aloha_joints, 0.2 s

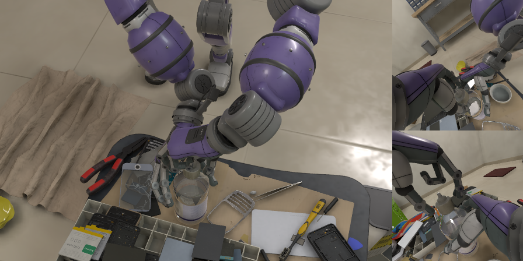R joints 113 -20 -137 48 -163 60 13, 690 174 344, 59 57 -57, 70 -71 1, 87, tips 16 -4 124, 21 98 125, 4 98 125, -13 96 122. L joints 110 26 -57 44 97 -81 -83, 691 172 422, -3 -1 -100, 0 100 -1, 49, tips 18 -14 124, 23 -79 126, 6 -78 125, -10 -42 60. Torso joints 7. Camera 1307 321 1268, -64 -14 -76, -25 97 2
[1.918, 0.462, -0.987, 0.763, 1.686, -1.410, -1.448, 0.51, 0.018, -0.014, 0.124, 0.023, -0.079, 0.126, 0.006, -0.078, 0.125, -0.010, -0.042, 0.060, 1.969, -0.351, -2.388, 0.833, -2.841, 1.053, 0.225, 0.91, 0.016, -0.004, 0.124, 0.021, 0.098, 0.125, 0.004, 0.098, 0.125, -0.013, 0.096, 0.122, 0.007]

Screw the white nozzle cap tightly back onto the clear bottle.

[1.918, 0.463, -0.987, 0.763, 1.686, -1.410, -1.448, 0.54, 0.016, -0.013, 0.124, 0.023, -0.081, 0.126, 0.007, -0.081, 0.125, -0.010, -0.041, 0.065, 1.969, -0.351, -2.388, 0.833, -2.841, 1.053, 0.225, 0.92, 0.015, -0.006, 0.124, 0.021, 0.099, 0.125, 0.004, 0.099, 0.125, -0.013, 0.100, 0.122, 0.007]
